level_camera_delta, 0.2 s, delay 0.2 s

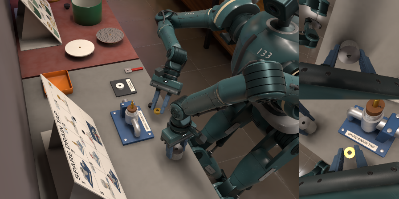R 83 874 882, -29 77 -57, -89 0 45, 27. L 144 903 709, 1 100 0, -82 1 -57, 48. Base. Camera 1715, 4 68 73, 100 -6 0

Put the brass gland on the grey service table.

R504543501500496500475 L500499500500500500490 B500500500
